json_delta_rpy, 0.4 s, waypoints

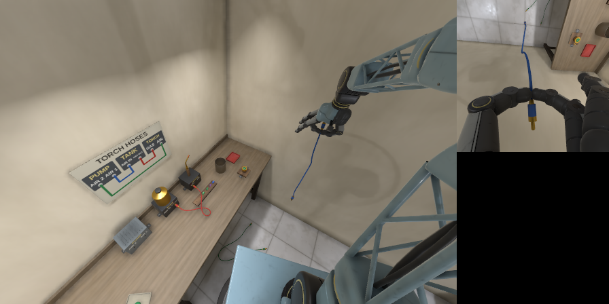R 698 -44 1365, 29 -2 -96, 27 96 6, 0, tips 0 -14 158, 30 95 176, 0 7 162, -30 94 177. Base. Head 15 45. Camera 18 225 1814, 68 19 -71, 27 -96 0

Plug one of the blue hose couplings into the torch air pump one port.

{"arm": {"position": {"x": -6.5, "y": -0.8, "z": 17.2}, "rotation": {"roll": 0.0, "pitch": 0.1, "yaw": 0.0}, "thumb": {"thumb_x": 0.0, "thumb_y": 12.2, "thumb_z": -7.4}, "index": {"index_x": 0.0, "index_y": -0.4, "index_z": 0.2}, "middle": {"middle_x": 0.0, "middle_y": -20.5, "middle_z": -14.4}, "ring": {"ring_x": 0.0, "ring_y": -0.1, "ring_z": 0.1}}}
